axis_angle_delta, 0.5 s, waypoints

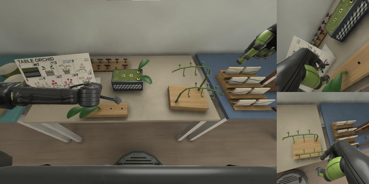R 421 -367 426, -21 42 -88, 70 -56 -44, 11, tips 15 28 125, 15 66 125, 6 43 74, -10 40 66, -22 39 59. L 412 225 184, 3 37 -93, -100 -1 -3, 11, tips 15 -28 125, 15 -65 125, 6 -44 75, -10 -40 66, -21 -39 60. Base. Head 0 54. Camera 95 -1 683, 58 0 -81, 0 -100 0

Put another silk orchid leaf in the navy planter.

right position: 0.0 0.0 0.0; gripper: 1.0; thumb: 0.0 -0.1 0.0; index: 0.0 0.0 0.0; middle: 0.0 0.0 -0.1; ring: 0.0 0.0 0.0; little: 0.0 0.0 0.0
left position: 0.4 0.8 -8.2; rotation: -0.33 -0.81 0.49 0.5; gripper: 1.2; thumb: 0.0 0.1 0.0; index: 0.0 0.0 0.0; middle: 0.0 0.1 0.0; ring: 0.0 0.0 0.0; little: 0.1 0.0 -0.1
base: 0.0 0.0 0.0
